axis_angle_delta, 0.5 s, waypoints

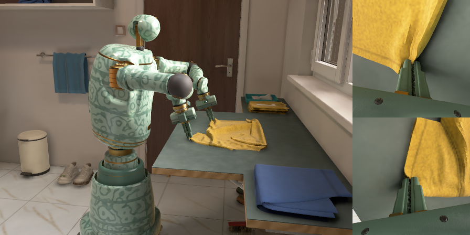R 382 -122 821, 31 0 -95, 95 1 31, 2. L 466 203 819, 33 2 -94, -94 -9 -33, 2. Base. Camera 556 -1559 1289, -16 95 -26, 99 16 1

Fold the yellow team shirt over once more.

right position: -1.4 0.2 1.4; rotation: -0.04 1.00 -0.01 5.4; gripper: 0.0
left position: -0.9 1.7 1.2; rotation: -0.02 0.01 -1.00 3.7; gripper: 0.0
base: 0.0 0.0 0.0
